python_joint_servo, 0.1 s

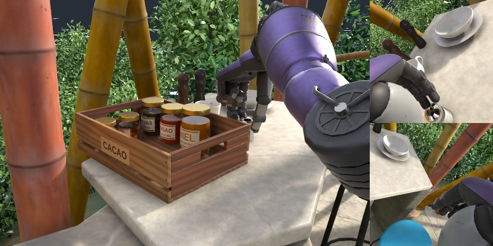R joints 83 12 -84 111 47 -100 92, 660 63 236, 0 0 -100, 100 0 0, 168, tips 26 -18 216, 37 182 218, 7 183 219, -22 184 213, -49 181 180. L joints 31 41 -20 96 31 -77 29, 840 549 65, -1 0 -100, -99 -17 1, 55, tips 26 -42 217, 41 -123 219, 11 -122 219, -17 -70 116, -37 -68 104. Torso joints 577. Camera -56 1004 392, 91 -26 -32, -27 -96 1
right.servo_j([1.454, 0.211, -1.469, 1.931, 0.812, -1.744, 1.611])
right.gripper.move(0.168)
right.move_thumb(0.026, -0.018, 0.216)
right.move_index(0.037, 0.182, 0.218)
right.move_middle(0.007, 0.183, 0.219)
right.move_ring(-0.022, 0.184, 0.213)
right.move_little(-0.049, 0.181, 0.180)
left.servo_j([0.543, 0.723, -0.353, 1.668, 0.543, -1.340, 0.505])
left.gripper.move(0.055)
left.move_thumb(0.026, -0.042, 0.217)
left.move_index(0.041, -0.123, 0.219)
left.move_middle(0.011, -0.122, 0.219)
left.move_ring(-0.017, -0.070, 0.116)
left.move_little(-0.037, -0.068, 0.104)
torso.move(0.577)

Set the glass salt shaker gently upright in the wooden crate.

left.servo_j([0.534, 0.721, -0.353, 1.669, 0.534, -1.331, 0.509])
left.gripper.move(0.047)
left.move_thumb(0.026, -0.044, 0.217)
left.move_index(0.041, -0.121, 0.219)
left.move_middle(0.011, -0.120, 0.219)
left.move_ring(-0.017, -0.070, 0.115)
left.move_little(-0.037, -0.068, 0.103)
